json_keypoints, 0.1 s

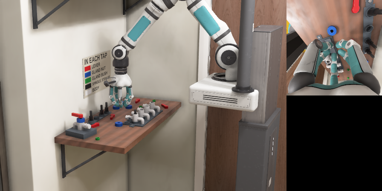R 535 143 102, 0 -2 -100, 39 -92 2, 24, tips 0 -20 147, 19 -6 147, 12 16 146, -12 16 146, -19 -6 146. Base. Camera -485 1873 666, 45 -86 -25, -89 -46 0
{"arm": {"points": [534.5, 145.4, 222.3, 526.1, 163.7, 101.9, 543.5, 123.2, 102.6], "thumb": [0.0, -19.8, 146.6], "index": [19.4, -6.1, 146.6], "middle": [12.0, 16.1, 146.5], "ring": [-12.1, 16.3, 146.2], "little": [-19.3, -6.1, 146.4]}, "base": [0.0, 0.0, 0.000]}

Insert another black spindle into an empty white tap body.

{"arm": {"points": [582.1, 165.6, 223.1, 573.6, 184.7, 102.8, 591.1, 144.1, 103.3], "thumb": [0.0, -19.1, 146.0], "index": [19.6, -6.0, 146.5], "middle": [12.5, 16.8, 146.7], "ring": [-11.6, 16.1, 146.3], "little": [-19.2, -6.3, 146.4]}, "base": [-0.1, 0.1, 0.000]}
